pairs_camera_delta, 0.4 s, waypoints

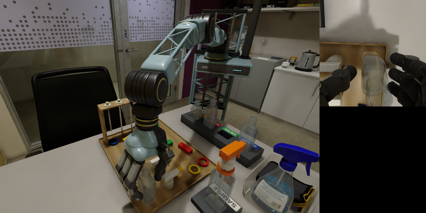R -40 217 483, -3 95 32, -82 16 -55, 58, tips 0 -42 176, 30 39 178, 0 40 178, -30 40 178. Base. Camera 508, 2 -88 -47

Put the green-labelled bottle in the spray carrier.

position x=+0 y=-1 z=+0 grip=-20 thumb thumb_x=+0 thumb_y=+12 thumb_z=+0 index index_x=+0 index_y=-12 index_z=+0 middle middle_x=+0 middle_y=-12 middle_z=+0 ring ring_x=+0 ring_y=-11 ring_z=+0 | base forward=+0 left=+0 turn_left=+0.0
